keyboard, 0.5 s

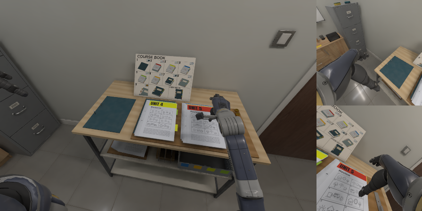R 280 459 490, 10 83 54, 19 -55 81, 96, tips 15 -12 123, 21 106 124, 4 106 125, -13 107 122, -28 104 102. L -393 187 294, 26 86 45, 83 4 -56, 96, tips 15 12 123, 21 -106 124, 4 -106 125, -13 -107 122, -28 -104 102. Base. Camera 594, 0 66 75, 100 0 0

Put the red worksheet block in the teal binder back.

R> a25 f7 w3 q2 l3
